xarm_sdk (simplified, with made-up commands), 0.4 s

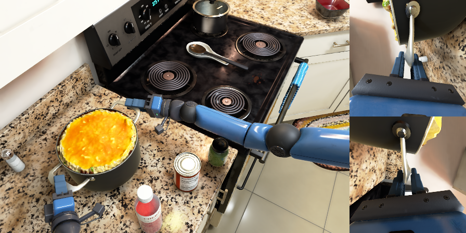R 860 91 1192, 79 61 -4, -17 29 94, 19. L 737 421 1190, 95 -26 -18, -8 35 -93, 20. Camera 259 383 1908, 49 -41 -77, -65 -76 0
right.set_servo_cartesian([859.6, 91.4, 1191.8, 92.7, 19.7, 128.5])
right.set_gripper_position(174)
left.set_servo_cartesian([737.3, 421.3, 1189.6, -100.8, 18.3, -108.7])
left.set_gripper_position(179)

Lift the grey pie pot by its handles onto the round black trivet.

right.set_servo_cartesian([854.8, 85.1, 1184.3, 92.6, 22.2, 128.5])
right.set_gripper_position(437)
left.set_servo_cartesian([732.9, 419.9, 1184.1, -101.2, 19.9, -108.8])
left.set_gripper_position(432)
